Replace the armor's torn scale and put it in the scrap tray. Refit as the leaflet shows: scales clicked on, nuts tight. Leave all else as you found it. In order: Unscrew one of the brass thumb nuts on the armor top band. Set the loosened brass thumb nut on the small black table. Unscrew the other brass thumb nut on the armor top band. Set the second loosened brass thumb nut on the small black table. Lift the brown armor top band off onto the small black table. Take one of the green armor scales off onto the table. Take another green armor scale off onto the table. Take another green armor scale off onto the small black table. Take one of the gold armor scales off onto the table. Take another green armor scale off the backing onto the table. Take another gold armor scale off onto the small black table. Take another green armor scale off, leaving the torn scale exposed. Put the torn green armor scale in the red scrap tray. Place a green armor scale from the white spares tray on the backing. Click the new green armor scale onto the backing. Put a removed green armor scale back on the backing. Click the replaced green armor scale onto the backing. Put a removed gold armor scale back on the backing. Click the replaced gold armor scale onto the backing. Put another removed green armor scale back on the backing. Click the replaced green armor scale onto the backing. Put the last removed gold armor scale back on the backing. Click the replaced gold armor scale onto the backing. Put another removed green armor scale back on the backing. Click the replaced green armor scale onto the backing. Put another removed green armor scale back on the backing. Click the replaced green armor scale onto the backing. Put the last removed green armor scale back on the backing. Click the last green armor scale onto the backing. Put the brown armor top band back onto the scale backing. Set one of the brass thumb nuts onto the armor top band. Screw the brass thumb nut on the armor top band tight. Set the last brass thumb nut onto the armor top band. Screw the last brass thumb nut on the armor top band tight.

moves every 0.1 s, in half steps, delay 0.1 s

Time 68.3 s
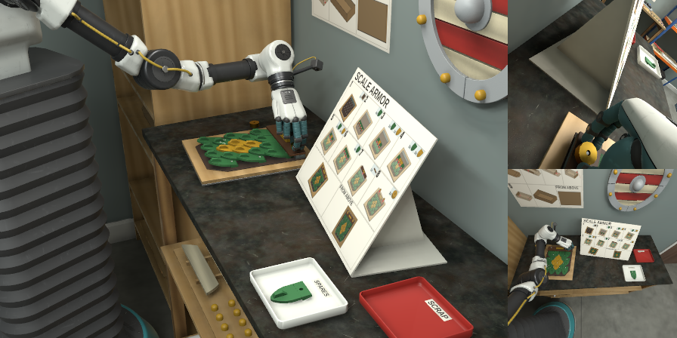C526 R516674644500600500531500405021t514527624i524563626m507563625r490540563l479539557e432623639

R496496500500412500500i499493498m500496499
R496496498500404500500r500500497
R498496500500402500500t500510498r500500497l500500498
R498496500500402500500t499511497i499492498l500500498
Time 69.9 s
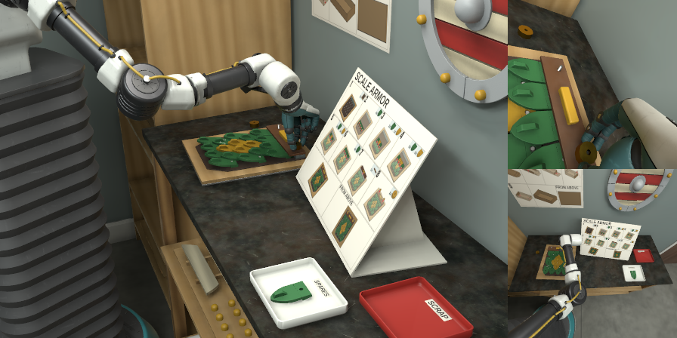C526 R516674644501600500546500589020t514528624i524564626m506563625r490543556l478542551e432618593

R494496498500554500500t500496500i500505500m500505500
R496496500500576500500t501494500i500507499m500507500r500499502l500500502
R498496502500582500500t501497500i499505499r500499506l501499503
R498498502500584500500t501499500i500502500r500500505l501498504
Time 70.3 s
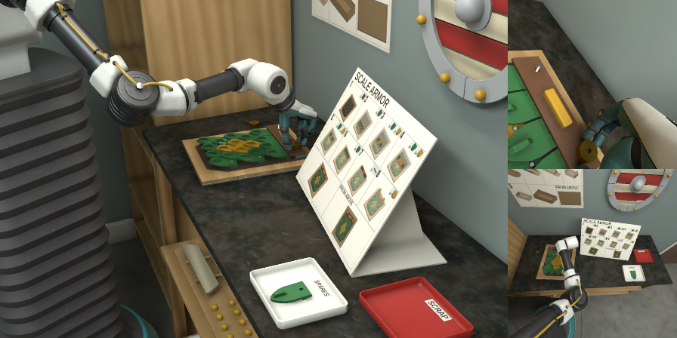C526 R516674643500600500575500566031t514523624i524570626m506570626r490541557l478541552e428621590

R498498502500590500500i500499500m500500499r500500503l501499505
R500498502500596500500m500499500r500500502
R500498502500600500500r500500502l500500503
R500498502498602500500r500500502
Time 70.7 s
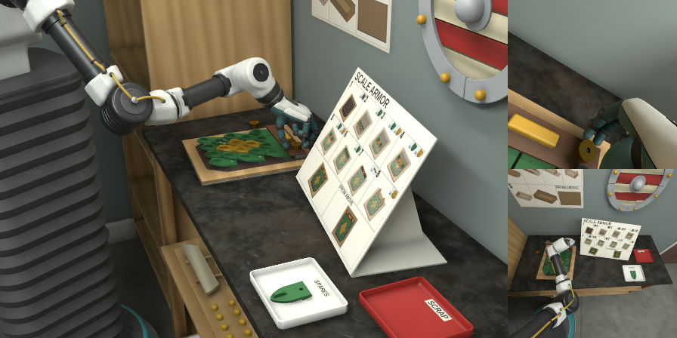C526 R516674643500600501600500500032t514523624i524570625m506570625r490541563l478539558e421631603

R498498502498602500500r500500502l500500502
R498496502498602500500r500500502
R498496502498600500500r500500502
R498496502498600500500t501505500i500495500m500495500
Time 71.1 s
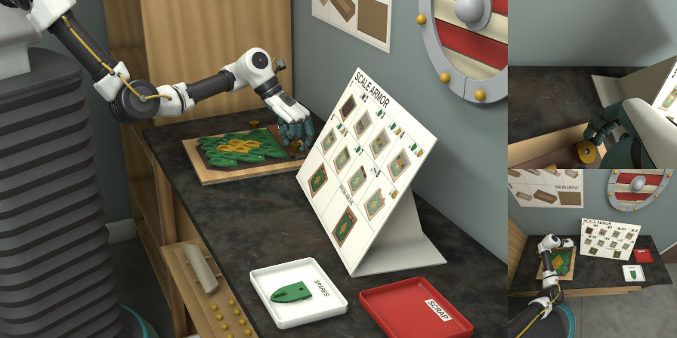C526 R516674643500600501576500435032t514523624i524570625m506570626r490541565l478539560e424632624

R498496502498598500500
R498496502498594502500i500495500m500494500
R496494502498564502500t500499500i500495500m500494500
Ri500495500m500494500
